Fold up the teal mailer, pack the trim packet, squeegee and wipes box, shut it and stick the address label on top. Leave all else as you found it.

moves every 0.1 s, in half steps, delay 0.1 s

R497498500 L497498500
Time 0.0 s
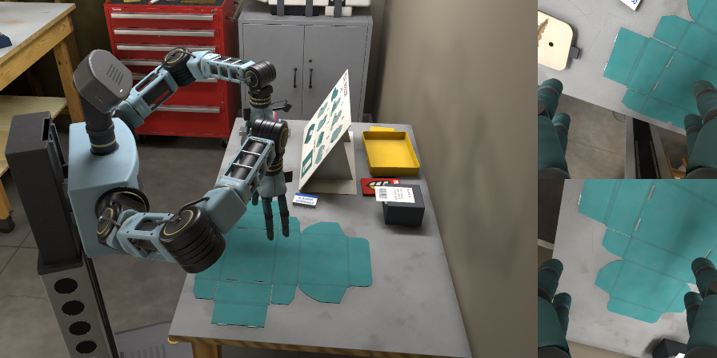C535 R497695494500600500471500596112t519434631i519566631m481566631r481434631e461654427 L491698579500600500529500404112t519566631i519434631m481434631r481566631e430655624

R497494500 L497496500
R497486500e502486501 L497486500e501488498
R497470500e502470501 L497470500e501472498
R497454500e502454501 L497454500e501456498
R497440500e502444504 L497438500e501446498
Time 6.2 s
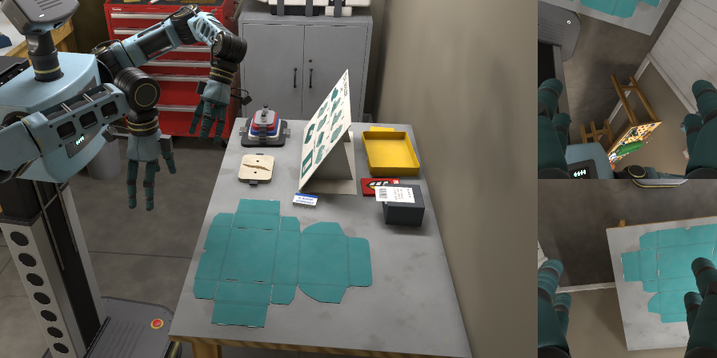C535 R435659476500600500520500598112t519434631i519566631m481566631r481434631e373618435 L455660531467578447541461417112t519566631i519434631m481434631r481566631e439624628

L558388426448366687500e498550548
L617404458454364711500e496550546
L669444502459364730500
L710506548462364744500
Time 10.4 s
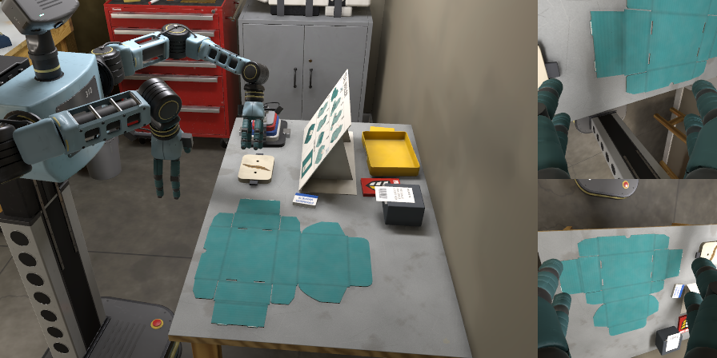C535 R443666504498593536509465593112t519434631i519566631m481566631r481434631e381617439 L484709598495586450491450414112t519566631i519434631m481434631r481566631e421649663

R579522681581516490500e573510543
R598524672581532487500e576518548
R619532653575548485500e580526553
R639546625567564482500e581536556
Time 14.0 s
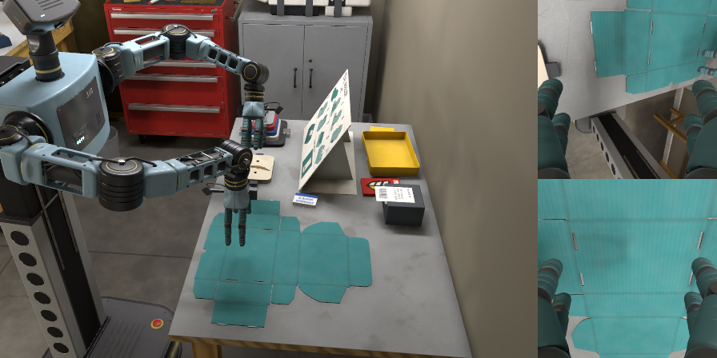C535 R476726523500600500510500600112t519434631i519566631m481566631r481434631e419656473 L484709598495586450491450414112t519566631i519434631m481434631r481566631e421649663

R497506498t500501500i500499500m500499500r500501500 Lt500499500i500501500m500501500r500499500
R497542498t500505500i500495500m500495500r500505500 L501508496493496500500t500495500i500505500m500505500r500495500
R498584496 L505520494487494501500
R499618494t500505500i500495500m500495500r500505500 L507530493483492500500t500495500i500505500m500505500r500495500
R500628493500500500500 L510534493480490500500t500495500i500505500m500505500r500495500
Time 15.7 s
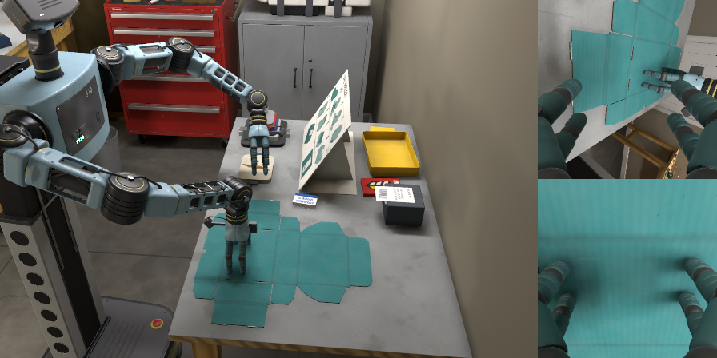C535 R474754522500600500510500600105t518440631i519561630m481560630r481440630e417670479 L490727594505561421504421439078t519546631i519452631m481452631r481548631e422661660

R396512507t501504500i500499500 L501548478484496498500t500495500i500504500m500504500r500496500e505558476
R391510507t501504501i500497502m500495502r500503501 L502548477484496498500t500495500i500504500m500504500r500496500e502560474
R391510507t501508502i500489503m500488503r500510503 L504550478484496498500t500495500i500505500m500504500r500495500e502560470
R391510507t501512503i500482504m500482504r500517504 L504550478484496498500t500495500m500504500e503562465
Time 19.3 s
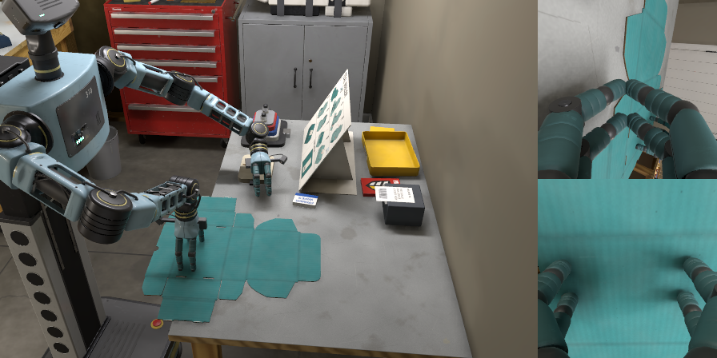C535 R440753525500600500510500600101t518441631i519558631m481559631r481442631e411668461 L492745586510544411505410456000t519504631i519492631m481494631r481506631e421684649

R491510499500500500500 Lt500497498
Ri500499500
Rr500502500
Rm500498500
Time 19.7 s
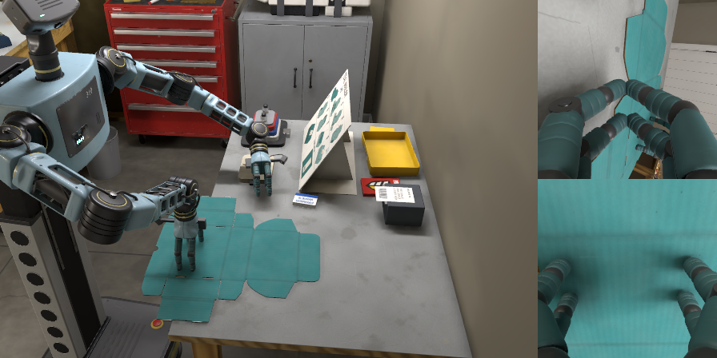C535 R440753526501600500510500600101t519442631i519559631m481559631r481441631e411668461 L492745586510544411505410456000t519505631i519492631m481493631r481506631e421684649

R491510499501500496500 Lt500498499
R488508499499500484500t500502500e500496497
R487508498496500472500m500498501 Li500504498
R485508497495500462500r500503501
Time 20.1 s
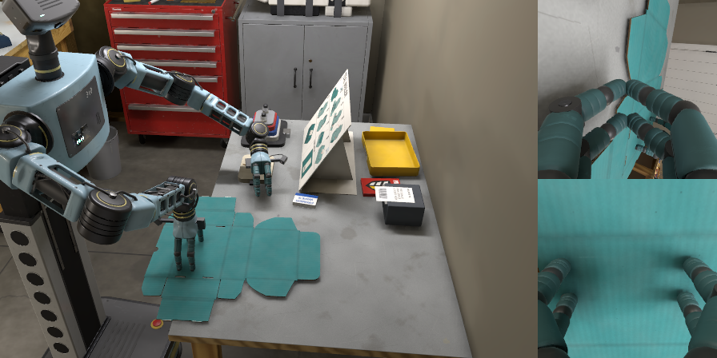C535 R440753526504600500510500600101t519441631i519558631m481558631r481441631e411668461 L492745586510544411505410456000t519505631i519492631m481493631r481506631e421684649

R486510499496500455500
R487510501495500452500
R487510501495500452500t499501500i500497500m500497501 L503502492497504500500
R490510500498500459500i500497501 L506506485496508499500r500497498
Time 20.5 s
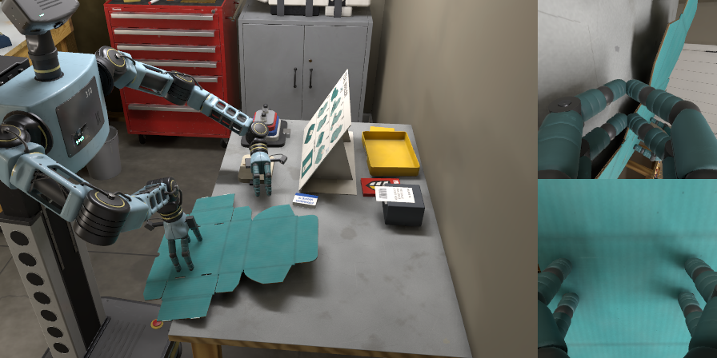C535 R439754525526597497510500600101t519442631i519559631m481559631r481442631e410668460 L492745586510544411505410457000t519505631i519492631m481493631r481506631e421684649

R493508500497500473500 L506506485m500503498
Rt500500501i500497501m500497501
Rm500497501
hold
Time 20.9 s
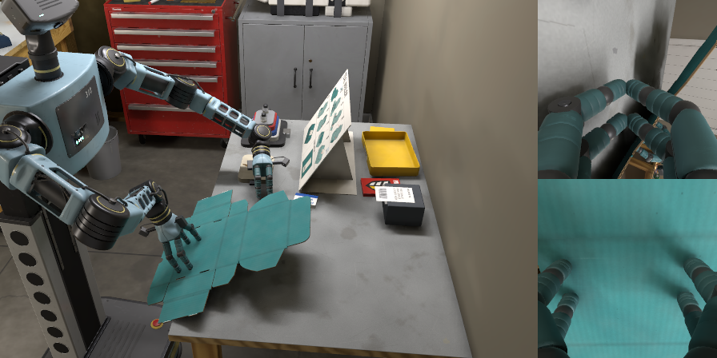C535 R438754526543590496510500599100t518442631i519559631m481559631r481442631e409671460 L493746584507542409503409458000t519505631i519492631m481493630r481507630e423686645

R500504497500500500500r500501501 Lt500498499
R500504497m500497501
hold
R498500499r500501500
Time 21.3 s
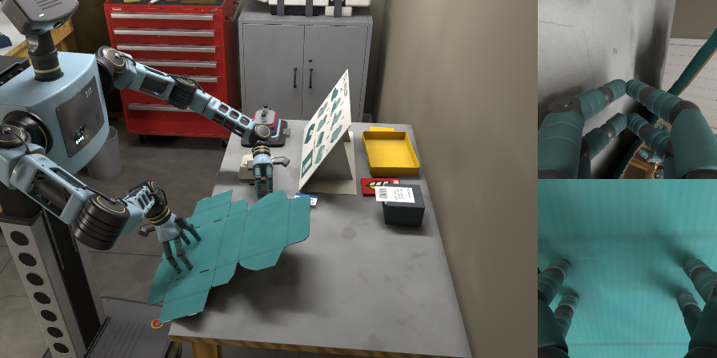C535 R438754526543590495510500599100t518442631i519558631m481558631r481442632e409671460 L493746584507542409503409458000t519505631i519492631m481493630r481506630e423686645

hold
Rt500501500
Rm500498500 Li500503498
hold
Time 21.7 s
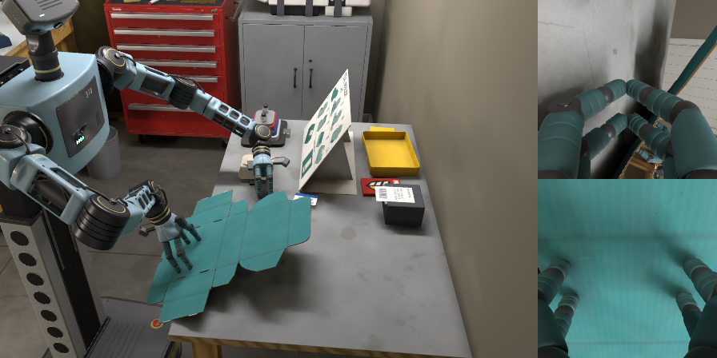C535 R438754526543590495510500599100t518442631i519558631m481557632r481443631e409671460 L493746584507542409503409458000t519505631i519492631m481493630r481506630e423686645

R500502497500500497500r500499500 L500498497
R500506497499500492500 L501502491498504499500
R500508497499500484500 L502504480497506500500
R497510498499500477500m500499500 L499504457497506500500e510516465
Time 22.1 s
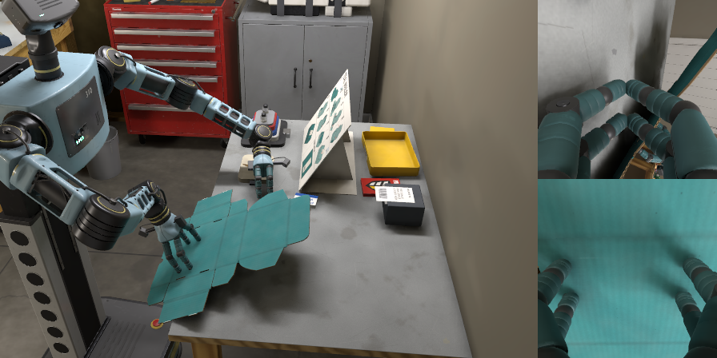C535 R438754526545589495510500600100t518442631i519558631m481557631r481442631e409671460 L493746584506541409502409459000t519505631i519492630m481493630r481506630e423686644

R497510498499500474500m500501500 L495502435
L492500413
Rt501501500 L489500396
L489498386
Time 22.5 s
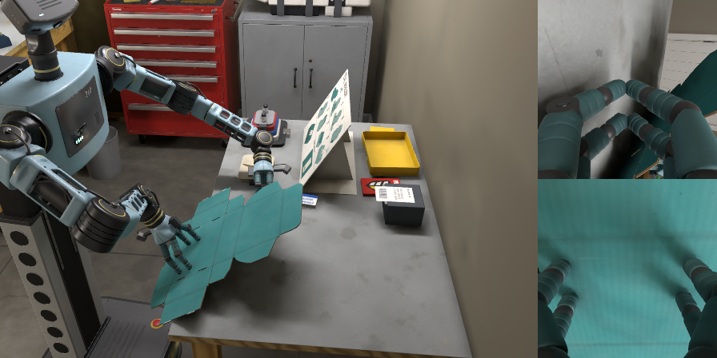C535 R438755526555583494510500600100t518442631i519558631m481557631r481442631e409674461 L493746574504541409502409460000t519505631i519492630m481493630r481506630e425688640

L487498385
Rt500502500m500501500 L489498396
R502504497500500503500 L489498416
R505502496502500514500r500500499 L493498445
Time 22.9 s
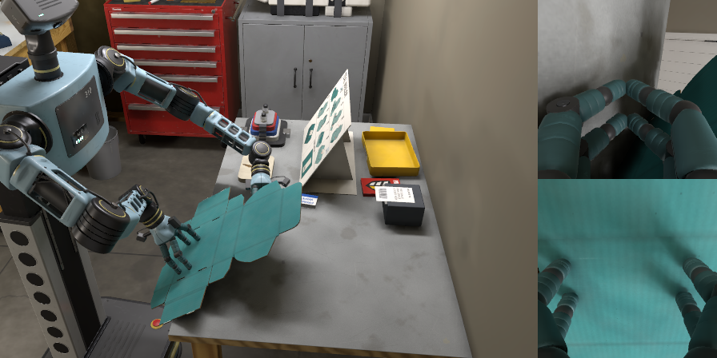C535 R438755526556583494510500600100t519442631i519558631m481557631r481442631e408674461 L491746556503541409502409459000t519505631i519492630m481493630r481506630e426691634

R511500495503500527500
R521496495505500538500m500502499 L500500490500502500500
R531494495504500545500i500499501m500501500 L504500495500504500500
R539496494505502548500t500499500i500501500m500501500 L507500497500508500500
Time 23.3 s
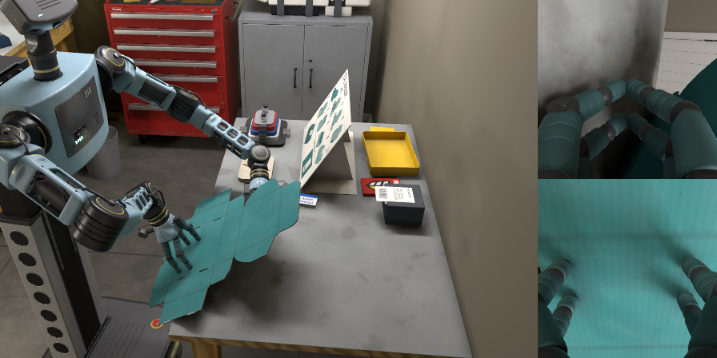C535 R438754525544590496509500600097t519443631i519557631m481559631r481442630e409672460 L490746551503540409501408460000t519505631i519492630m481493630r481506630e426691632

R545498493505502551500r500500501 L508500496502510501500
R546504494506502549500m500498501 L510500497503512502500
R544508494506502546500r500502502 L505498496505512504500
R538512495506502544500m500496502 L504498498506510505500
